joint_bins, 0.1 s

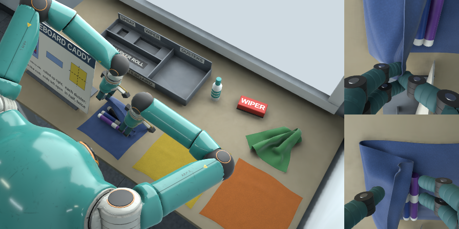R joints 88 41 -66 116 72 -76 -89, 401 36 66, 4 32 -95, -100 -1 -4, 40, tips 0 -29 145, 12 28 147, -12 28 147. L joints 133 51 -122 111 -76 71 -105, 429 190 83, -9 34 -94, -100 0 9, 0, tips 0 4 146, 12 -5 147, -12 -1 146. Torso joints 410. Base. Camera -84 -482 1264, 43 30 -85, 61 -79 3

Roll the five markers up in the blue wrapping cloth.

127 129 129 128 129 130 126 81 128 128 128 128 128 128 128 128 128 127 127 130 121 133 132 121 0 128 128 128 128 128 128 128 128 128 128 128 128 128
